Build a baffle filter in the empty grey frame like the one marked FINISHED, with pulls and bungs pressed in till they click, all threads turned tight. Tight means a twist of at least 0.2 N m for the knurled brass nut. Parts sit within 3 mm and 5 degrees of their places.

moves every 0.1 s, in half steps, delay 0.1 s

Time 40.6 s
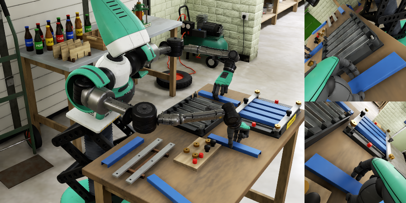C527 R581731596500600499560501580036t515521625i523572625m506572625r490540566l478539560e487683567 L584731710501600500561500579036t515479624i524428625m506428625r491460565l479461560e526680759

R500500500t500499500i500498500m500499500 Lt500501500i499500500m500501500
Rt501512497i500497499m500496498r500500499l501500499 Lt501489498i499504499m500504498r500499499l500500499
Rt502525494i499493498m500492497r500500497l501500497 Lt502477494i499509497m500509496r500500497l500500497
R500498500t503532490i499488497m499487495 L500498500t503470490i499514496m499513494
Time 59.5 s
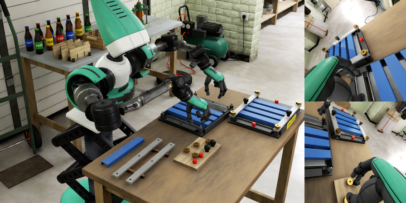C527 R541707597500600500599500513034t515522624i523572626m506571625r490540566l478539560e451665538 L570710673500600500411500545044t514483624i524424626m506424626r490460566l479461560e520674764

R508500403500538500500e470500491
R509500401498538501500e473500492
R507500401498538501500e476502492
R508500403500536500500e482498496
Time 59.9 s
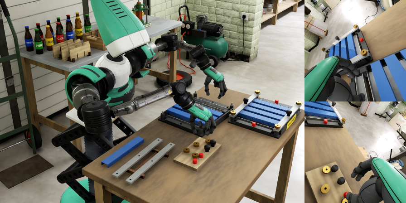C527 R543707575500600500599500484034t515522624i523572626m506571625r490540566l478539560e445665536 L570710673500600500411500545044t514483624i524424626m506424626r490460566l479461560e520674764

R507502410500534500500e487504496
R505506423497530499500e492504497
R503514449498520501500
R502512474500510500500
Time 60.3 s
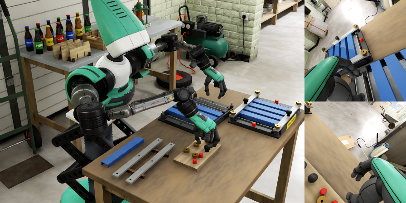C527 R544708559500600501593500462034t515522624i523572626m506571625r490540566l478539560e443666536 L570710673500600500411500545044t514483624i524424626m506424626r490460566l479461560e520674764

R500510491
R499504498497502499500
R500500500
R500498500500500500500
